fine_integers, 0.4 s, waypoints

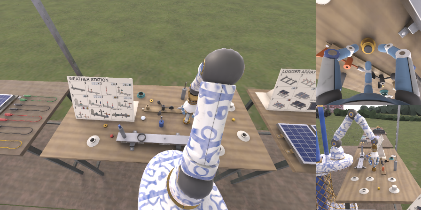R 420 -175 71, -1 0 -100, 15 99 0, 53, tips 0 -35 146, 30 17 146, -30 17 146. Base. Head -14 50. Camera 14 132 755, 62 -16 -77, -25 -97 0
42028,-17468,7133,-2361,-31256,-21,5332,0,-3505,14644,2972,1736,14626,-2997,1711,14612,0,0,0,-2480,8779

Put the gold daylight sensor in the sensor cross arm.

41976,-17480,3746,-2367,-31341,3,5317,0,-3514,14642,2976,1780,14585,-3010,1710,14606,15,9,3,-2454,8786
